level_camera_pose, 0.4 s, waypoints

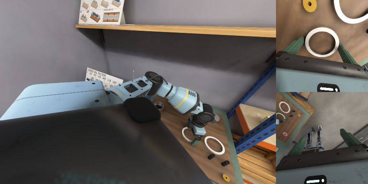R 460 116 -151, 1 100 0, 44 -1 -90, 110. L 337 576 300, 0 100 0, -15 0 -99, 110. Base. Head 64 38. Camera 600, 0 62 79, 100 0 0
R615529212501600500544499410110 L584644325500600500485500401110 B500500500 E500500

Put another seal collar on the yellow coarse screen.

L584644325500600499485499401092
